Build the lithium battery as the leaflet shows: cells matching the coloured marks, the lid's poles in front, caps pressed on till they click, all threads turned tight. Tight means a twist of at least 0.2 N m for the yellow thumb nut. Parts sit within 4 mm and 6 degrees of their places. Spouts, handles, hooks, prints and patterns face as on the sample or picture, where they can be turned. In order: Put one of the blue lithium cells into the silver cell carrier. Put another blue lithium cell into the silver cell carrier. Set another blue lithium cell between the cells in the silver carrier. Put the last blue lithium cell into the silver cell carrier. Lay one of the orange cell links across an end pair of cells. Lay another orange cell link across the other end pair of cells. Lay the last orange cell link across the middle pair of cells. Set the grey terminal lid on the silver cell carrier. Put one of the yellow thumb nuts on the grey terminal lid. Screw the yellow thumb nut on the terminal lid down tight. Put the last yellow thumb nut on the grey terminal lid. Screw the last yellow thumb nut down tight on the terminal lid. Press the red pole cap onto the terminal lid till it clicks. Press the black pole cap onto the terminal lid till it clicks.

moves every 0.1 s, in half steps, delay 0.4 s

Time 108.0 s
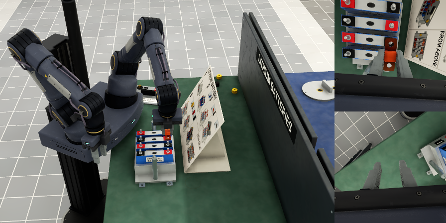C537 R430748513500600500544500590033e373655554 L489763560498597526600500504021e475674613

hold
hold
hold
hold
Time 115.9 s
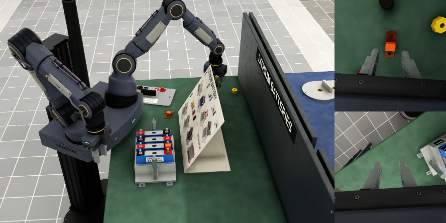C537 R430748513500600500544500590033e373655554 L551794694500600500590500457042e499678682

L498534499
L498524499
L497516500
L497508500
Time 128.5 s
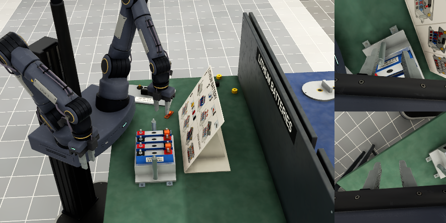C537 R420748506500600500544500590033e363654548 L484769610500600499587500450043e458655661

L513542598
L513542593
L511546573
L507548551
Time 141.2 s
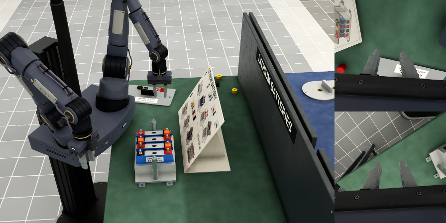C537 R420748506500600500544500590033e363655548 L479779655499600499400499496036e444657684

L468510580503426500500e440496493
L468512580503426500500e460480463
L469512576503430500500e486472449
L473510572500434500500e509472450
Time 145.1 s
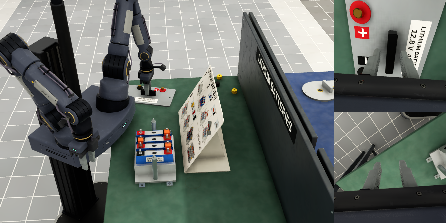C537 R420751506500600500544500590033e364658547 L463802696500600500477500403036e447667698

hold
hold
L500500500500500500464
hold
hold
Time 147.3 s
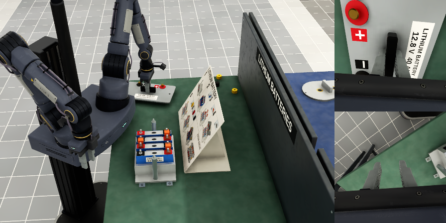C537 R420748507500600500544500590033e363654547 L463799696500600500477500403016e446664698

R498500499 L498462499500502500500
L500460497500504500500
L501458496
L500460494500504500500
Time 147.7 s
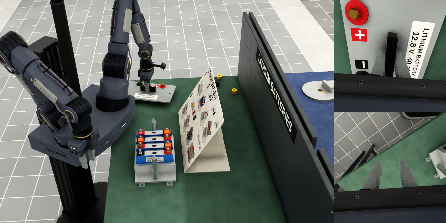C537 R420748507500600500544500590033e363654548 L463796696500600500477500403016e444661695

L503456490500512500500
L515440479500524500500
L523426470498534499500
R498500499 L531430458500546497500
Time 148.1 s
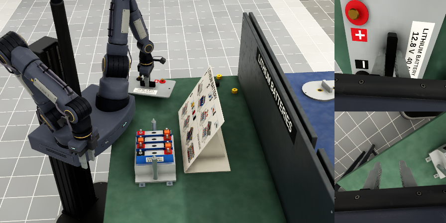C537 R420748506500600500544500590033e363654547 L463788695499600500475500403016e445655679

L537438445500564497500
L541450437500572500500e446502425
L542458436500574500500e441502455
L539462433500576500500e440504472
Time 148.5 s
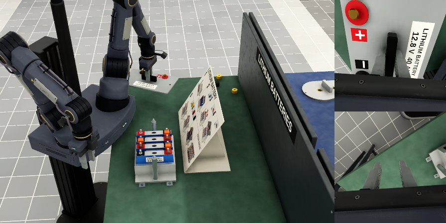C537 R420748506500600500544500590033e363654547 L468774688500600500452500412016e448652649

L536462433498576499500
L532462432499576502500
L526462433500574500500
L520462430500574500500e449498517
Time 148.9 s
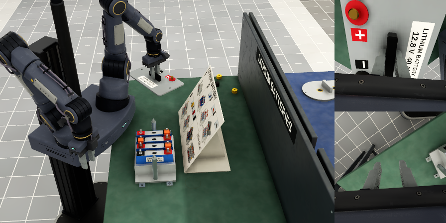C537 R420748506500600500544500590033e363654547 L477765675500600500413500450016e436652636

L516462432498574499500e454498529
L513460430497576500500e460498531
L506462429499572502500e467500532
L502462428500572500500e470500535
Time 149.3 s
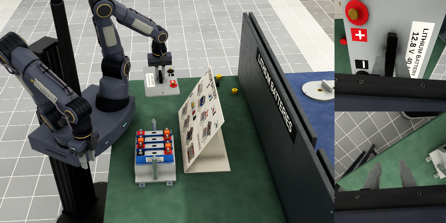C537 R420748506500600500544500590033e363654547 L482758660499600501400499503016e425652636

L497460426498572499500e475500539
L493460428498572499500e485498542
L490460426500574500500e496496544
L489462427500572500500e509496542
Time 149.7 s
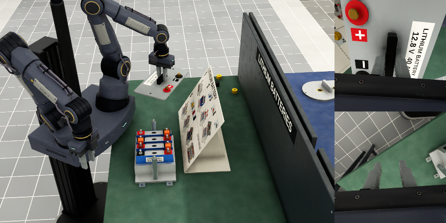C537 R420748506500600500544500590033e363654548 L484750644499600501418499557016e417652643

L490460426499572502500e520496541
L490460426497572500500
L491460424497574500500
L489460424500574500500
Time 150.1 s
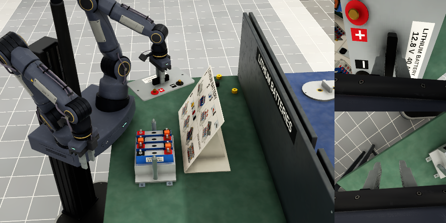C537 R420748506500600500544500590033e363654547 L482742627500600501460499592016e415651652

L490460426500574500500
L490460426497572500500
L489460424497574500500
L487462426500572500500
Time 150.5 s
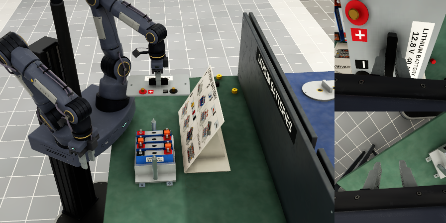C537 R420748506500600500544500590033e363654548 L480734611500600501515499599016e423651658

L489460427500572500500
L489460424500574500500e506504447
L489464427498572499500e504506446
L489480430498568499500
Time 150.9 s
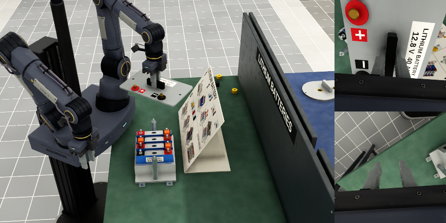C537 R420748506500600500544500590033e363654548 L478726595500600501564499577016e429650652

L491500440499560502500
L494532452499548502500
L495564466498536499500
L496588483498520499500
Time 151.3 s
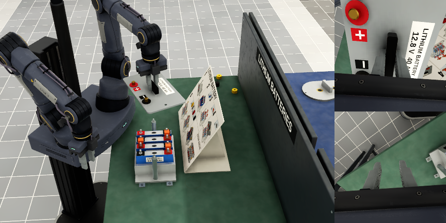C537 R420748506500600500544500590033e363655548 L476719578501600501595499532016e430651641

L495602496500508500500e500510460
L499606504e499514455
L499608504e505516451
L499594504e511518457
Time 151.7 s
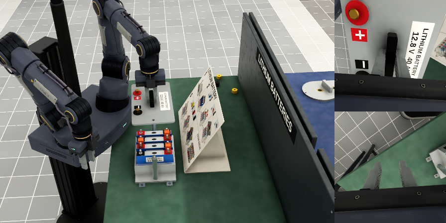C537 R420748506500600500544500590033e363655548 L475732569500600500600500504016e433653632

L499580504e510516461
L499556507e508514470
L499532504
L499512504
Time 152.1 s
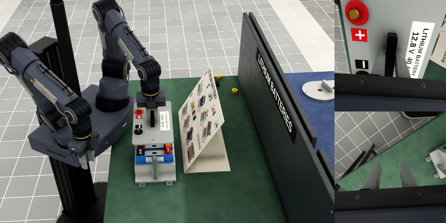C537 R420748506500600500544500590033e363654548 L475755569500600500600500504016e434656622

L499500504
hold
hold
hold
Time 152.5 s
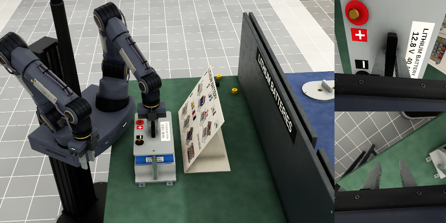C537 R420748506500600500544500590033e363654548 L475765569500600500600500504016e435659617

hold
hold
L499496504
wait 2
L500504503
L500514503
L499518504
L499516504500502500500
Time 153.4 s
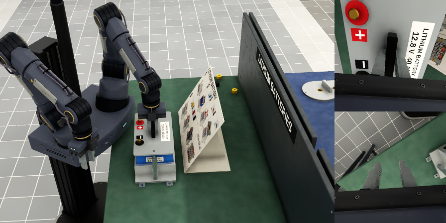C537 R420748506500600500544500590033e363654548 L475765570500600500600500504016e435659618

L499514502
L499512502
L500512503
L500510503
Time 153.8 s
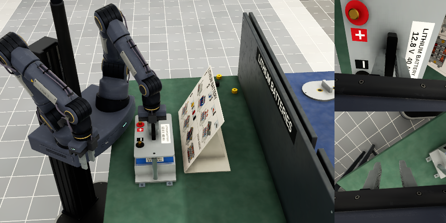C537 R420748506500600500544500590033e363654548 L475769570500600501600500503016e436660615

L499504504
hold
hold
hold
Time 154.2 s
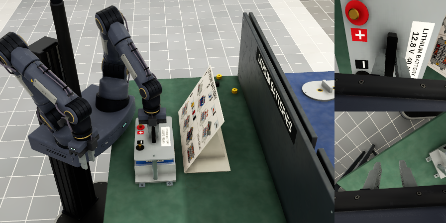C537 R420748506500600500544500590033e363654548 L475772570500600500600500503016e437661613

L500500503500500500511
hold
hold
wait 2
L497498503
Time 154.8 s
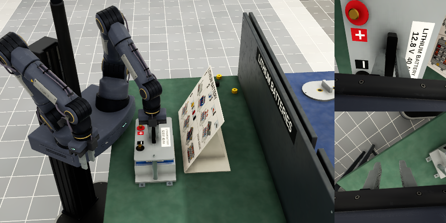C537 R420748506500600500544500590033e363654547 L475772570500600500600500503016e437661614

L497492503
L497480503
L499460504
L502436507500498500500
L506422518500494500522e485478548
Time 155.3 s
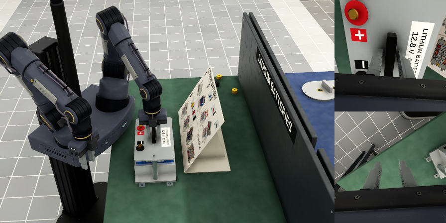C537 R420748506500600500544500590033e363654547 L475772570500600500600500503027e437661614

L511424539500490500500e486476559
L520450562497484500500e495476564
L531480584496476499500
L536504599496472499500
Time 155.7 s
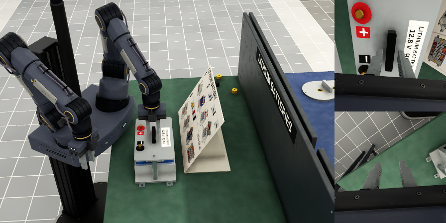C537 R420748506500600500544500590033e363654547 L476762571500600500600500504027e435657622

L538516603496472499500
L538520606496472499500
L536522602497472497500e512494550
L536522602497470497500e512498544
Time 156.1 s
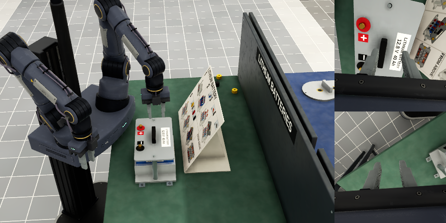C537 R420748506500600500544500590033e363654547 L481754585501600498598500518049e435652636

L536522602497470497500e515498544
L538522603497472497500e518500544
L539522602497472497500e519502543
L538522603497470497500e519504540
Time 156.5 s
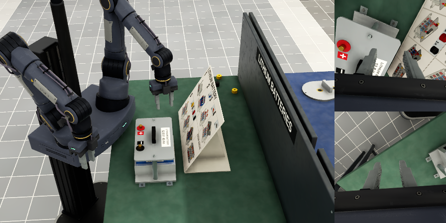C537 R420748506500600500544500590033e363654547 L489758607502600495592500538049e439651648

L536522602498472496500
L539522602498472496500
L541522603498470496500
L543522603498470496500
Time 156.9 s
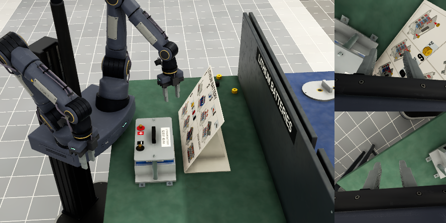C537 R420748506500600500544500590033e363654547 L497763629505600492582500558049e443651658

L546524600498470496500
L551524594498470496500
L558524592498470496500
L569524588498468496500
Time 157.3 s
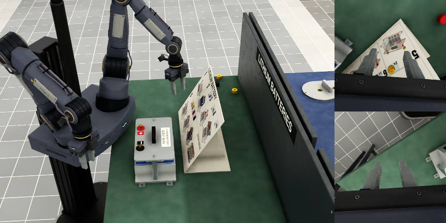C537 R420748506500600500544500590033e363654548 L506768651509599492567500574049e449653664

L577522579498468493500e582534484
L585522570498466493500e584540485
L590522561500468494500e583548489
L595522549500468494500e577552490
